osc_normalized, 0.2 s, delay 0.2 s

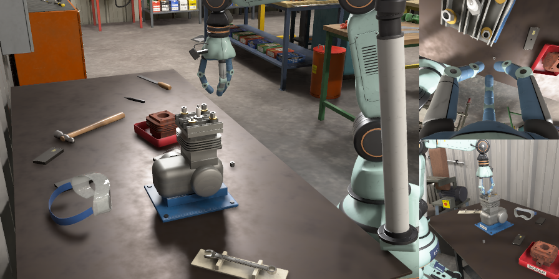R 397 41 293, 0 1 -100, 58 -82 -1, 22, tips 0 -19 147, 17 9 147, -16 9 147. Base. Camera -22 1242 711, 32 -86 -41, -94 -34 0

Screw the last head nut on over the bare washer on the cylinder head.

[-0.018, -0.121, -0.243, 0.001, -0.006, 0.417, 0.69, 0.000, 0.000, 0.000, 0.000, 0.000, 0.000, 0.000, 0.000, 0.000, 0.000, 0.000, 0.000]
